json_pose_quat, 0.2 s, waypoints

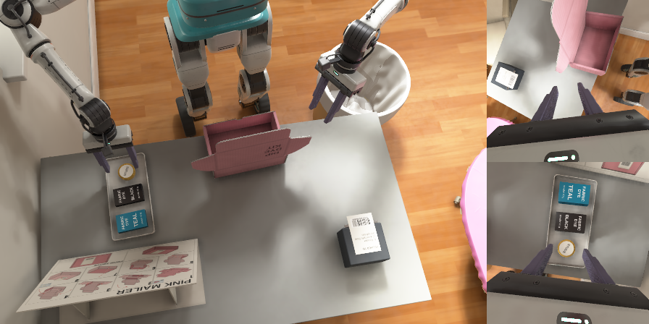R 438 -441 829, 22 -2 -97, -11 -99 0, 76. L 505 161 988, 25 -28 -93, -92 -38 -13, 50. Base. Camera 954 -231 2083, -31 12 -94, 29 96 2
{"right": {"position": [0.438, -0.441, 0.829], "rotation": [0.006, 0.992, -0.056, 0.113], "gripper": 0.076}, "left": {"position": [0.505, 0.161, 0.988], "rotation": [0.047, 0.809, -0.555, 0.186], "gripper": 0.050}, "base": [0.000, 0.000, 0.000]}

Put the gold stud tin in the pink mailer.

{"right": {"position": [0.438, -0.441, 0.828]}, "left": {"position": [0.505, 0.161, 0.987]}}
